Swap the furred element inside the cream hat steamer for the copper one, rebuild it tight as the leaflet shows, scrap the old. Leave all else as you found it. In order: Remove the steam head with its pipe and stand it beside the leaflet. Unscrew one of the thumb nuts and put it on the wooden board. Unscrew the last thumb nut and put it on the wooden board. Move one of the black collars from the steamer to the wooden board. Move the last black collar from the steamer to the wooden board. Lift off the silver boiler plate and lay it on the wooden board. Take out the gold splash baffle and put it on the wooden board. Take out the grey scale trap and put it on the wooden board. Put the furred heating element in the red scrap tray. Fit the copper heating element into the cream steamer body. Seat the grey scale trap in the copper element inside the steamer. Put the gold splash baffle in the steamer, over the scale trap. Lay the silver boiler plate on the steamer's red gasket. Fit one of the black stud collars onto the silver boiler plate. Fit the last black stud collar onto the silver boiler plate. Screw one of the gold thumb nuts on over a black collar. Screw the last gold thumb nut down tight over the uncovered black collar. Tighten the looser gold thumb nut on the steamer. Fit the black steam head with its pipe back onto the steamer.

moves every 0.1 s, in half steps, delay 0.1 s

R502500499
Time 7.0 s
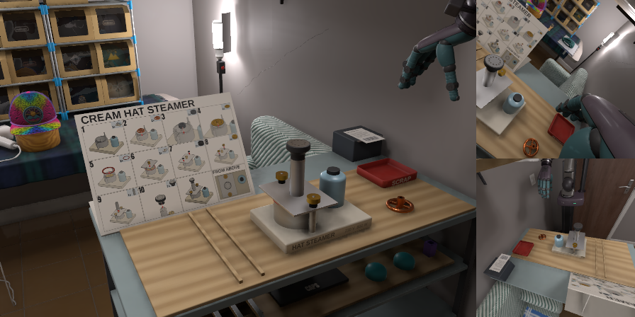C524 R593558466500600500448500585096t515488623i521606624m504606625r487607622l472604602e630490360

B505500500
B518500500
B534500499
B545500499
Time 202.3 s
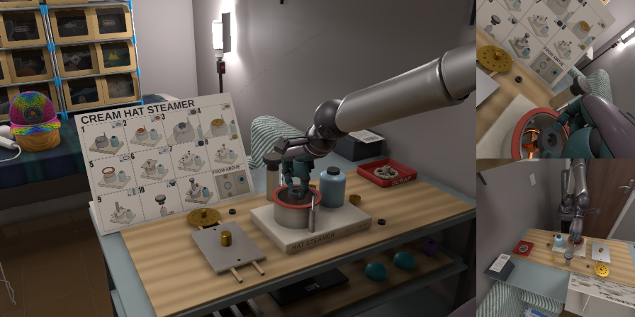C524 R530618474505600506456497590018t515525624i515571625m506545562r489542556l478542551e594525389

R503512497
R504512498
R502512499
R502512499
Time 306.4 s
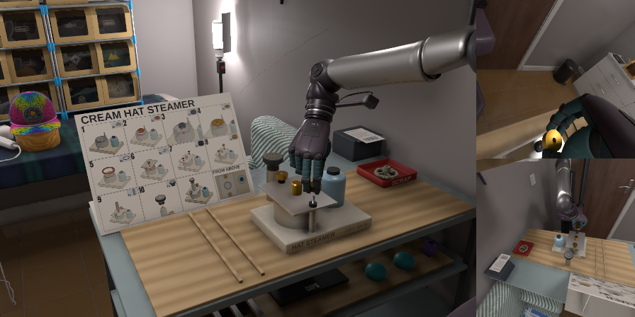C524 R538607459500600500458500409021t515528624i524563625m507565625r490543556l478542551e601531422

R502512499
R504510498t504518494m499491496
R504508498
R504506498
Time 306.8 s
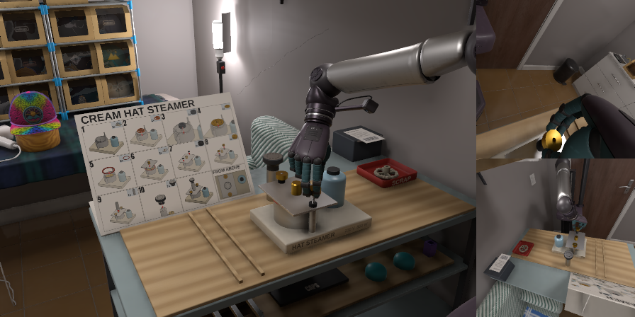C524 R538609459500600500458500409021t516528624i524563625m506564625r490543556l478542551e601531422

R502506499
R502506499
R502510499
R502512499t501518495i498491497
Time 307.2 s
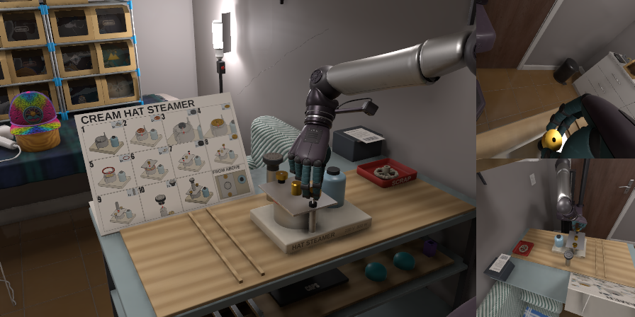C524 R538611459500600500458500409021t517528624i524563625m506564624r490543556l478542551e601531423

R504512498
R504512498
R504510498
hold
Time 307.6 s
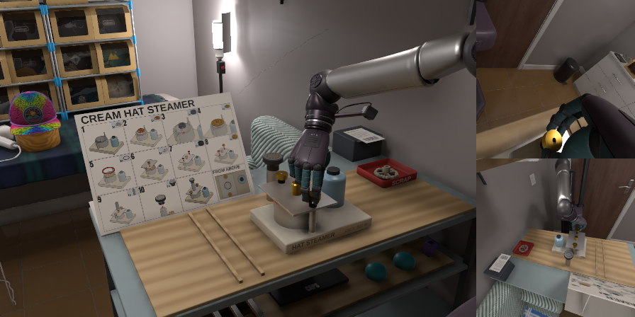C524 R538613459500600500458500409021t516528624i524563625m506564624r490543556l478542551e601532423

hold
hold
R502500499500544500500
R502500499500588500500
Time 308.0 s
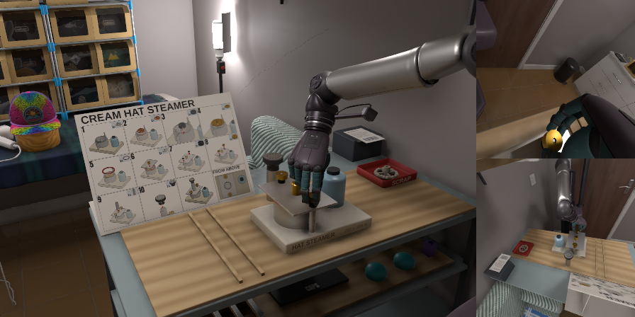C524 R538614459500600500457500410021t516528624i524563625m506564625r490543556l478542551e601532424

R502498499500622500500
R502500499501632502500
R502500499501636502500
R502500499501634502500
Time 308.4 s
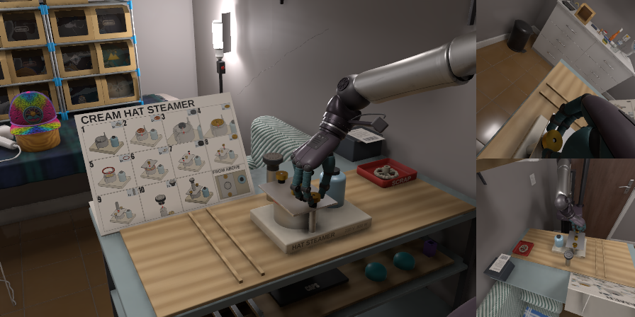C524 R537614459501600500410501457021t515528624i524563625m506564624r490543556l478542551e607526412

R503500501501622502500
R503500501501608502500
R504500500501596502500
R504500500503582501500
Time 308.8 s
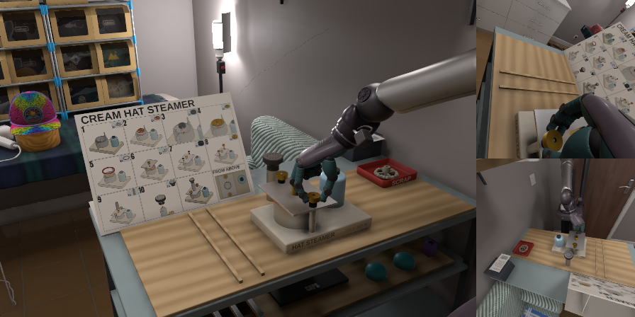C524 R537614459501600500403501526021t515528624i524563625m506565625r490543556l478542551e613522395

R502500499503572501500
R502500499502564499500
R502500499500562500500
R502500499500562500500
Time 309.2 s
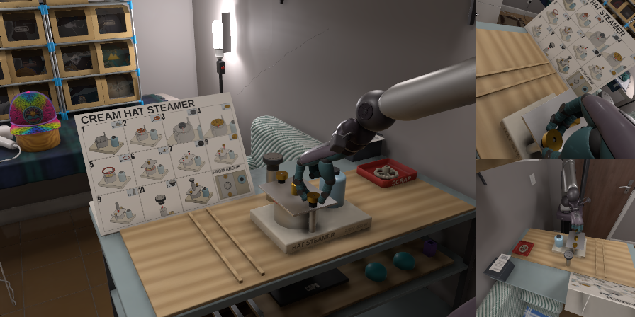C524 R537614459501600500423500564021t516528624i524564625m506565625r490543556l478542551e616522389

R503500501500564500500
R503500501502566499500t501517495
R503500501502566499500
R503500501502578499500
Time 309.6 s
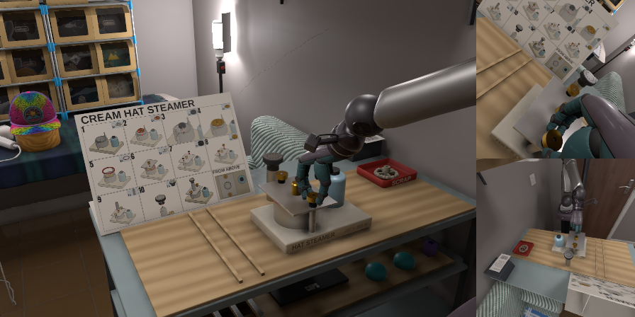C524 R537614459500600499452501588021t515528624i524564625m506565625r490543556l478542551e616522388

R503500501502596499500
R503500503502614499500
R503500503502626499500
R503500503501632497500
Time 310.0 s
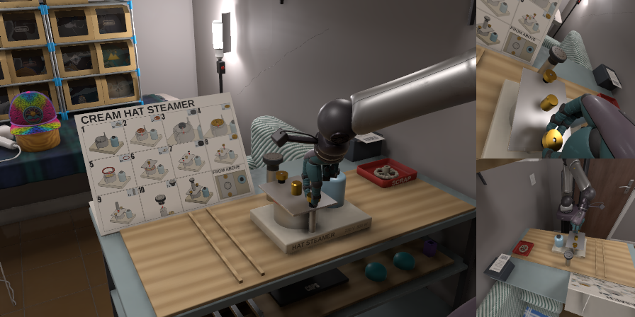C524 R537614459499600499507501600021t515528624i524563625m506565625r490543556l478542551e610522393

R505500502501634497500
R504500500499636498500
R506500499499636498500
R504500498499616498500
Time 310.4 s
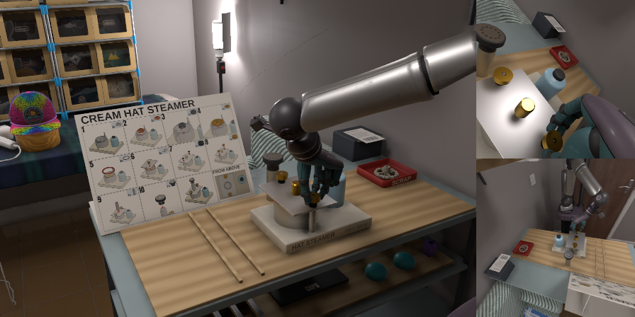C524 R537614459499600500576501565021t514528624i524562625m506564624r490543556l478542551e594526402

R504500498498574496500
hold
hold
hold
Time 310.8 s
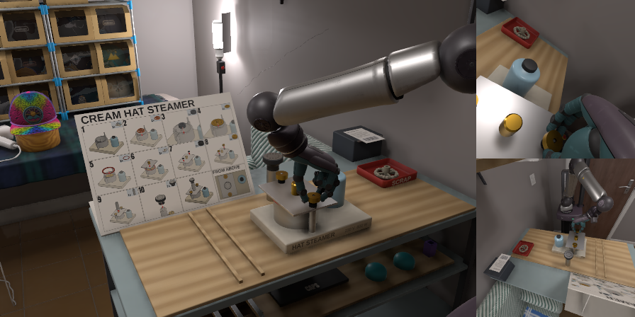C524 R537614460500600500596500529021t514528624i524562625m506564624r490543556l478542551e583532408

hold
Rt502510497i499496499m500495498
Rt500501500i500499500m500499500
Rt500498500i500502500m500502500
Rt500497500i500504500m500504500
hold
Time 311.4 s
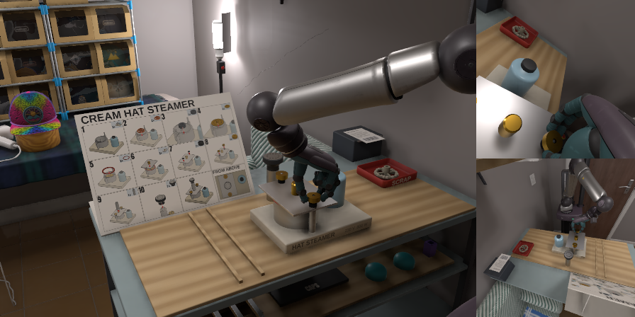C524 R537614460500600500596500528025t514525624i524564625m506566625r490543556l478542551e583532408

hold
Ri500502500r500500501l500500501
Ri500502500m500501500r500500503l501498503
R502498499500480500500t501500500i500503500r500499503l501497504
R503498501501438502500r500498507l500499504
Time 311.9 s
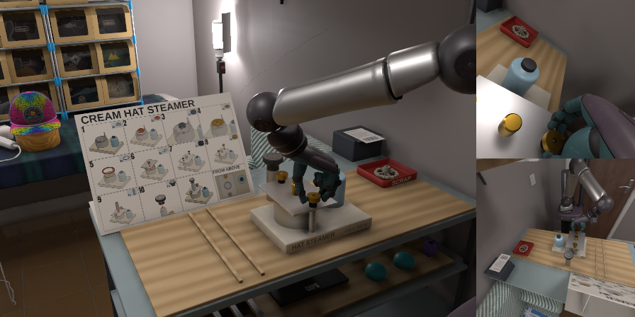C524 R537614459501600500596500529030t514524624i524568625m506569625r490542558l478541553e583532408

R503498501501398502500l500499503
R504496500501376502500r500500504
R502496499500368500500r500500502l500500502
R502496499502366499500r500500502l500500502
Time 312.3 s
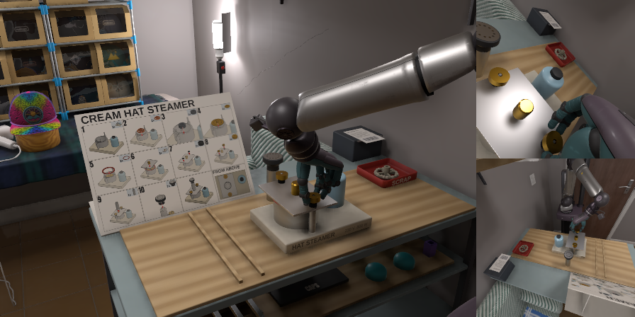C524 R537614460500600499565501576031t515524624i524570625m506569625r490541564l478539557e592527403

R502498499502366499500
R502498499501370502500
R504498498501380502500l501500501
R504496498501398502500
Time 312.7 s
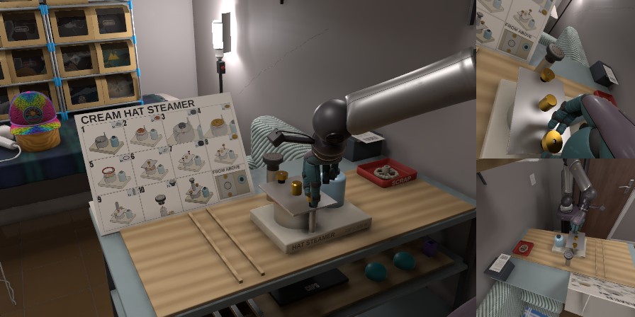C524 R537614460501600499493501600031t515523624i524570625m506569625r490541566l478539558e608522394

R502496499502416504500
R503496501502428504500
R503496501502434504500
R503496503501436502500
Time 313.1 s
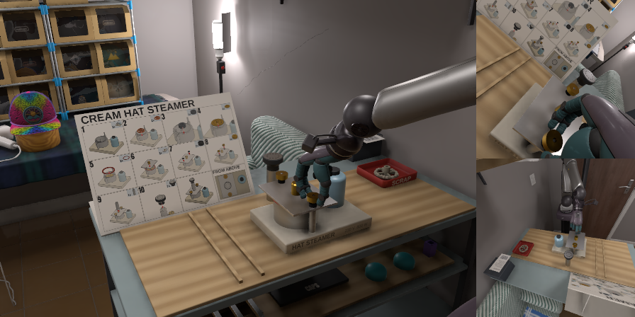C524 R537614459501600499445501584031t515523624i524570625m506569625r490541566l479539559e615522389

R503498503501438502500
R502498504503438501500
R501498502501436502500
R502498499500428500500
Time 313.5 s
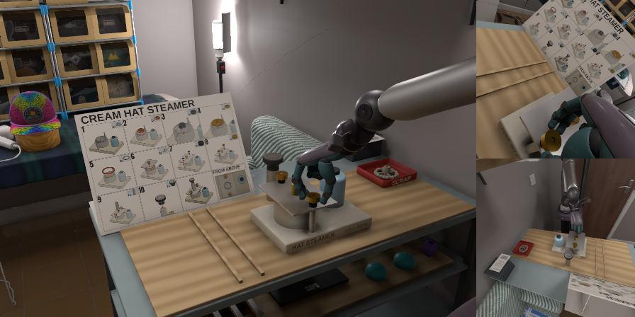C524 R537614460501600500419501559031t515523624i524570625m506569625r490541566l479539559e616522389

R500496500501418502500
R500496500501410502500
R500498500499396503500
R502498499499380503500
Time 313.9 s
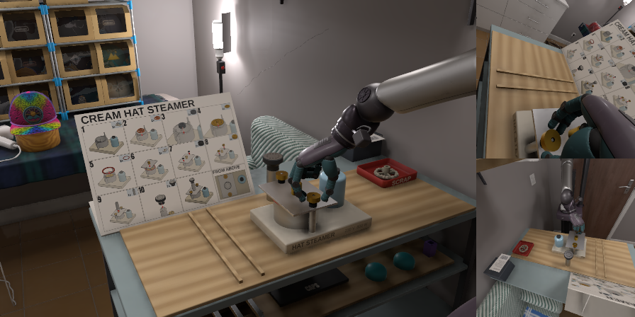C524 R537614460501600500401501514031t515523624i524570625m506569625r490541566l479539559e613522395

R504498498499370503500
R504498498499366503500
R506500498500366500500
R506500499499370498500
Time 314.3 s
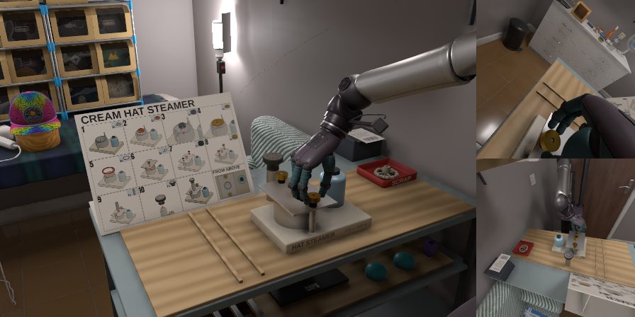C524 R537613459499600501418500443031t515523624i524570625m506569625r490541566l479539559e607526411

R507500501499404498500
hold
hold
hold
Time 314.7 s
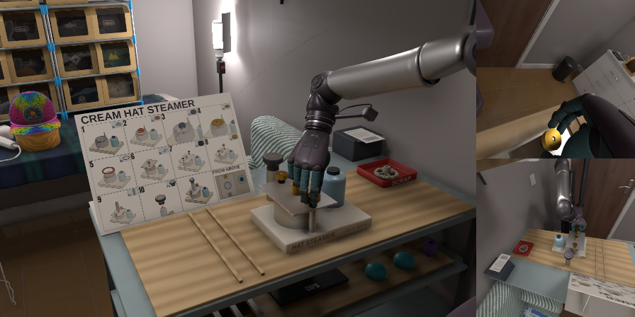C524 R538613460499600500457500410031t515523624i524570625m506569625r490541566l479539559e601532424

hold
hold
Rt500504500i500497500m500496500
hold
Rt500504500i500497500
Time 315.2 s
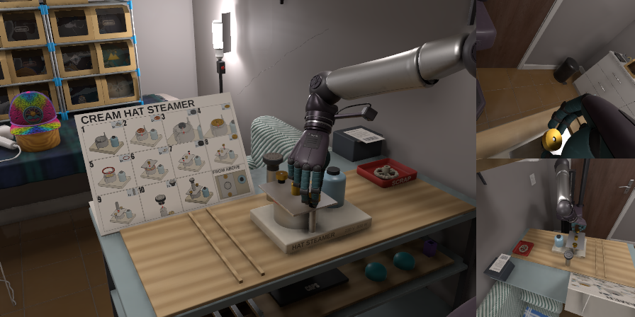C524 R538614459500600500457500410028t515525624i524568625m506568625r490541566l479539559e601532424

Rt500504500i500497500m500501500
Rt500499500i500496500
hold
Rt500505499i499499500m500497500
Rt501512497i499496498m500494498r500500497l500500498
R502500499500518500500t500509498i499498499m500496499
R501500497500560500500t500509498i499496499m500496499l501500497
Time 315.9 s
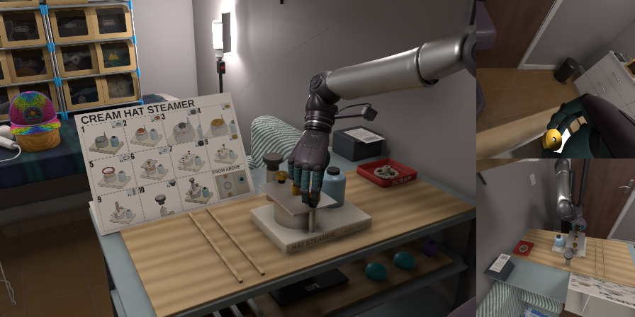C524 R538614459500600500457500410023t515528624i524566625m506567625r490541565l479539559e601532424

R501498497500600500500t500510498i499495499m500495499r500500497
R501498497501624502500t501511497m499494498l501501498
R502498499501632502500t501513497i499494499m499494498r500500497l500500498
R502498499501634502500m499494498r500500497l500500498
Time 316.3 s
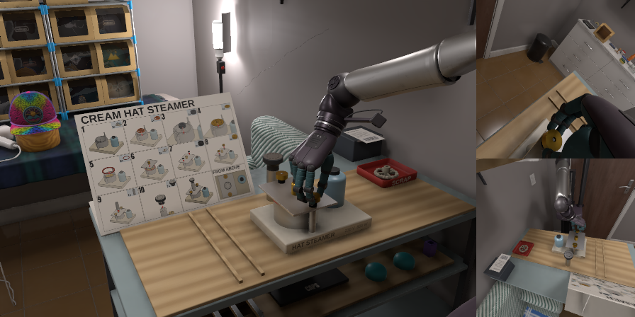C524 R538614459500600500415500447022t515528624i524565625m506566625r490540561l479540555e608526410

R502498499501630502500t501514496m500494498l500500498
R502498499501616502500t501515496i499494498m500493498r499501497l500501498
R503500501502604499500t502517495i499493498l500501498
R503500501502590499500m500492497
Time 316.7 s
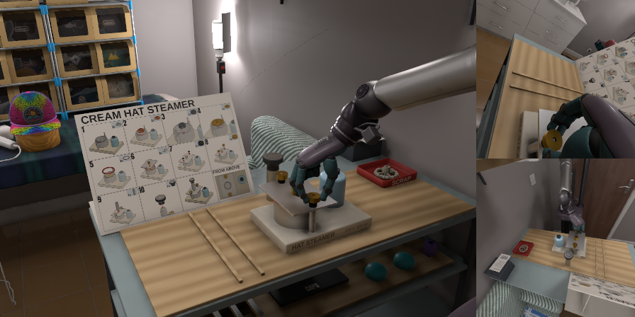C524 R538614459500600500401500511022t515529624i524565625m506566625r490541559l479540553e613522397

R503500501503578501500t502517495i499492498m500491497r500501498l500501499
R503500501501568502500l500501499
R502498499501564502500r500501499
R502500499500564500500r500502499
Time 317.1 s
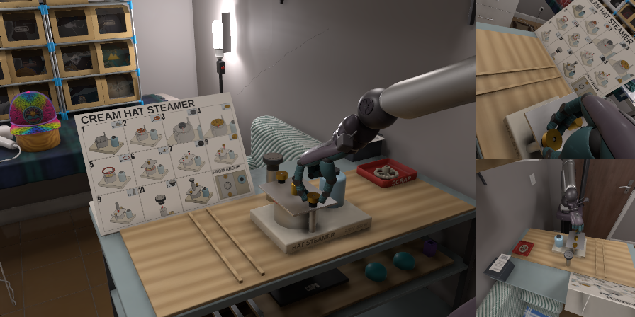C524 R538614459501600500417500556021t515529624i524565625m506566625r490542556l478541551e616522389

R502500499500564500500
R501500502500566500500
R503500501500566500500
R503500501502572499500
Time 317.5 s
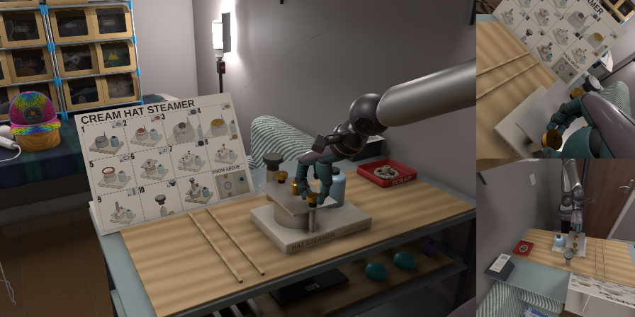C524 R537614459500600499443501582021t515530624i524565625m507566625r490543556l478542551e616522388

R503500501502588499500
R501498502502606499500
R501498502502620499500
R501498502502630499500
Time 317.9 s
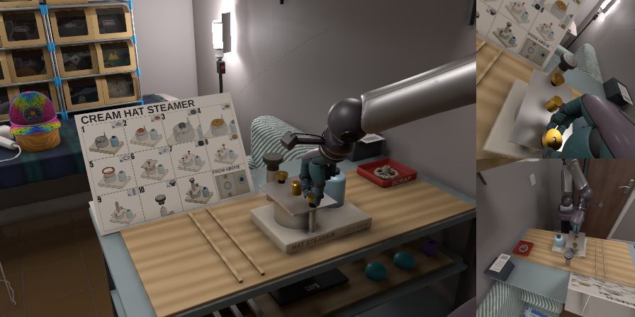C524 R537614459500600500489500599021t515529624i524565625m507566625r490543556l478542551e612522392

R503500501500634500500
R503500501500636500500
R503500501500636500500
R503500501499630498500
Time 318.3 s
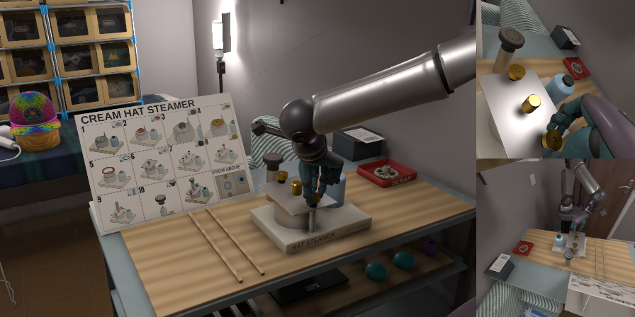C524 R537614459500600500561500579021t515529624i524564625m507566625r490543556l478542551e596526401

R502498499499594498500
R502498499497552499500
Rt504518495
hold
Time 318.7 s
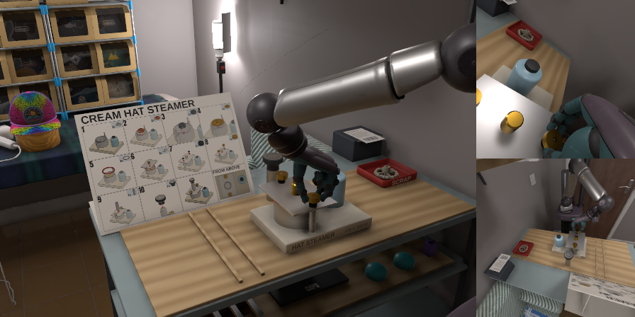C524 R537614459501600501595499531021t514529624i524564625m506566625r490543556l478542551e584531408

hold
Rt502514496i499494498m499492497
Rt501505499i500498499m500497499
Rt500499500i500501500m500501500
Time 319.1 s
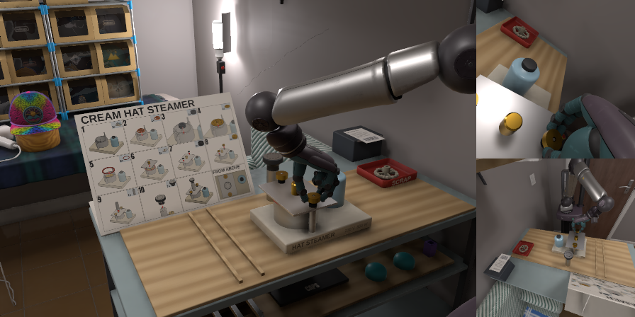C524 R537614459500600500596500529021t515529624i524565625m506566625r490543556l478542551e583532409

Rt500497500i500503500m500503500
Rt500496500i500504500m500504500
hold
Rm500501500r500499502l500499501
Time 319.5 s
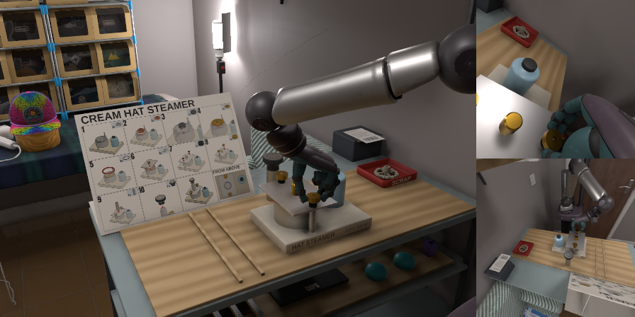C524 R537614459500600500596500529027t515526624i524568625m506569625r490543556l478542551e583532409

Rr500498504l500499504
R504500498500496500500t500499500i499500500r500496505l500499503
R504500498500460500500r500498506l501499505
R504498498501418502500r500500504l500500503
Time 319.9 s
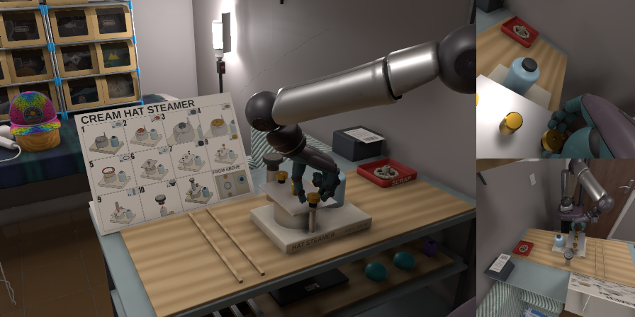C524 R537614459500600499596500529031t515525624i524569625m506570625r490541559l478540554e583532409

R506498498501384502500r500501503l500500503
R506496498500370500500r500500502l500500502
R504498498502366499500r500500502
R504498498502366499500r500500502
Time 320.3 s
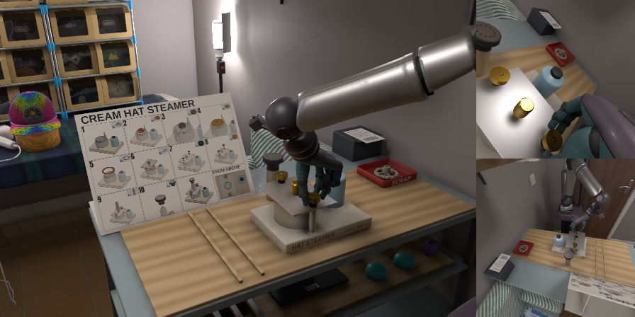C524 R537614459500600499565501576031t515524624i523569625m506570625r490541564l478540558e595526402

R504498498501368502500l501500501
R505498496501372502500
R503498497501388502500l500499501
R504496498503410501500l500499501
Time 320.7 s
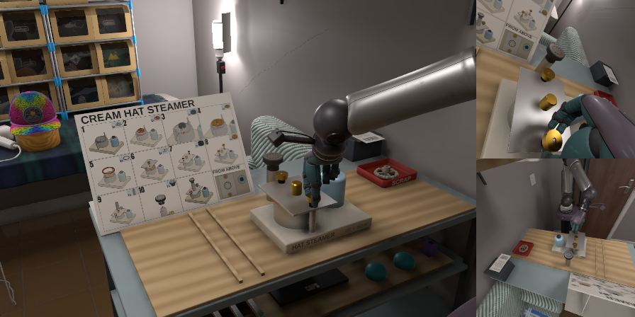C524 R537614459501600499493501600031t515524624i523569625m506570625r490541566l479540559e610522393

R503496501501426502500
R503496503501432502500
R503498503501434502500
R505498502501436502500
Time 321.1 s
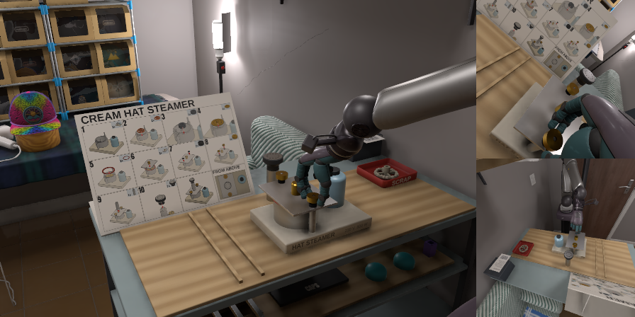C524 R537614459501600499446501584031t515524624i523569625m506570625r490541566l479539560e616522388

R505498502501438502500
R503498503501438502500
R501498502501434502500
R500498500501424502500
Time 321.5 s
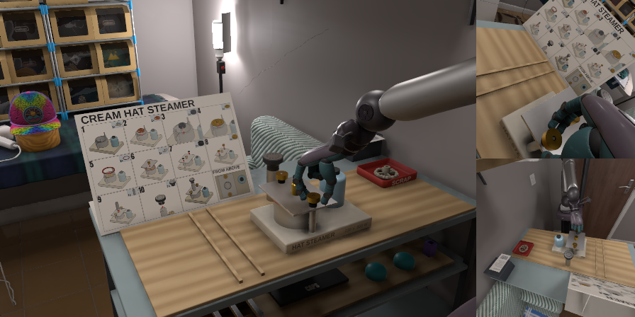C524 R538614459501600500419501559031t515524624i523569625m506570625r490541566l479539560e616522389

R500498500499414503500
R500498500499402503500
R500498500499386503500
R503498501501374502500
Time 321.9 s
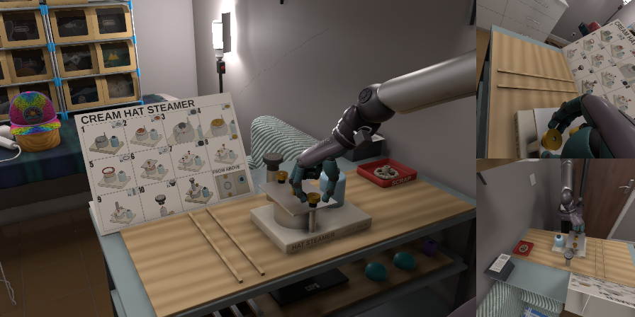C524 R538614459501600500401501515031t515524624i523569625m506570625r490541566l479539560e613522396

R503498501499368503500
R503498501498366501500
R504500500497364499500
R504500500499384498500
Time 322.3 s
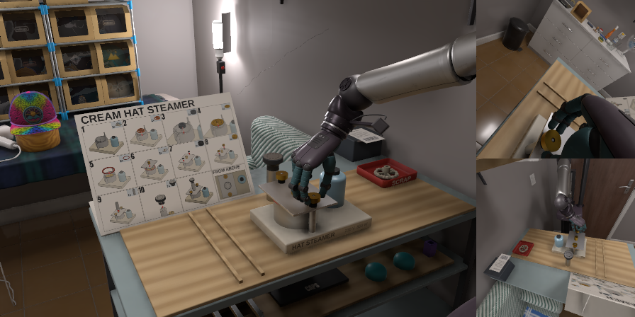C524 R537613459499600501424500435031t515524624i523569625m506570625r490541566l479539560e604529418

R504500500499426498500
hold
hold
hold
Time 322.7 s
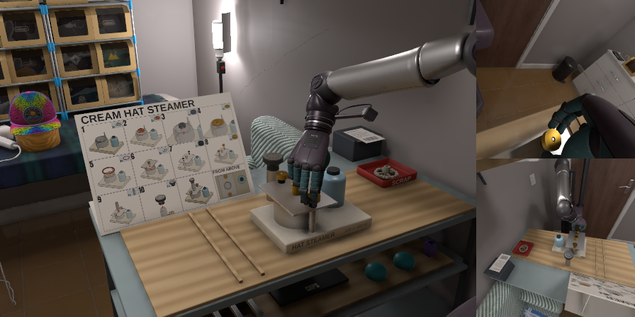C524 R537613459500600500457500410031t515524624i523569625m506570625r490541566l479539560e601532424

R502500499
Rt500505500i500496500m500495500
hold
Rt500505500i500496500m500495500
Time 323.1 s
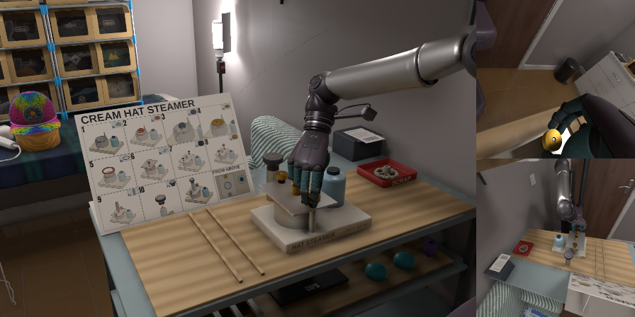C524 R538614459500600500457500409027t515526624i523568625m506568625r490541566l479539560e601532424

Rt500499500i500495500m500499500
Rt500504499i500499500m500498499
Rt501511497i499496499m500494498r500500498l500501498
Rt502519495i499494498m500491497r500500497l501500497
Rt502519494i499492497m500491496l501500497
R502498499500504500500i499491497m499490496r500500497l501501497
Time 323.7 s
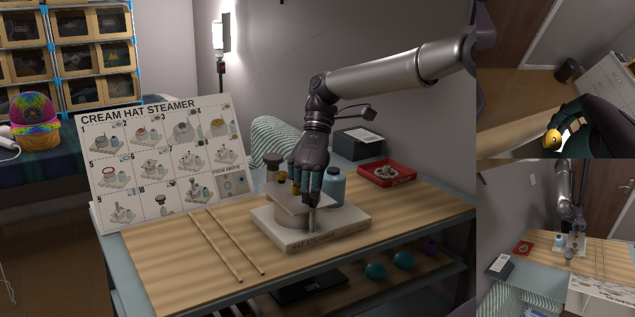C524 R538614459500600500457500410022t515529624i523565625m506566625r490541564l479539558e601532424

R502498499500540500500r500500497l501500498
R502498499501582502500t501518495l500500498
R503498497501616502500r500500497l500500498
R502498499501630502500
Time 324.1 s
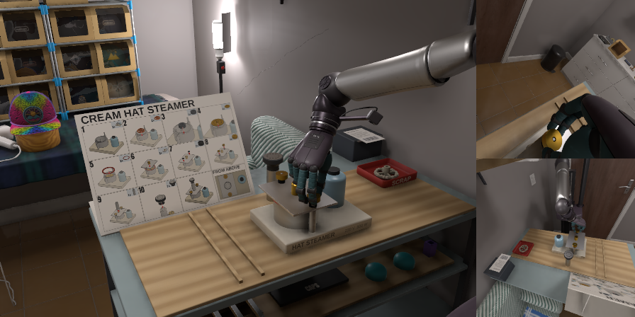C524 R538614459500600500434500425021t516529624i524565625m506565625r490540561l479539555e603530421

R502498499500634500500i499492498m500491497r500501497l500501498
R502498499500632500500
R502498499501622502500
R502498499503608501500r499501498l500501498
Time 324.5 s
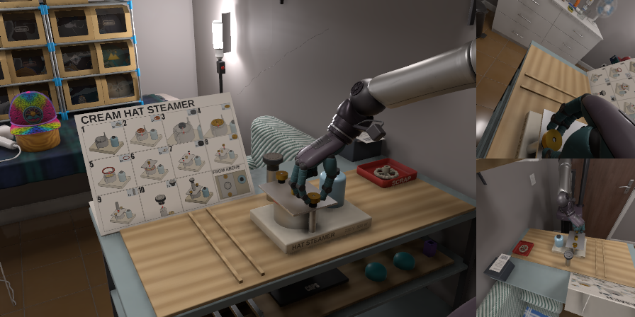C524 R538614459501600500400501494021t515529624i524564625m506565625r491541558l479541553e610524403

R503500501503596501500
R503500501503584501500
R503498501501572502500
R502498499500566500500
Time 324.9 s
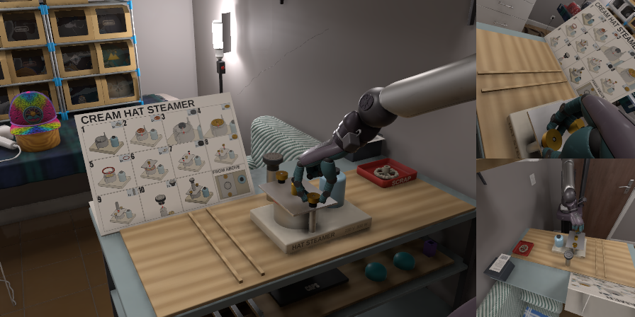C524 R538614459501600500412500548021t515529624i524565625m506565625r490542556l478541551e615522391

R502500499500562500500
R502500499500562500500
R502500499501564502500
R501498502500566500500
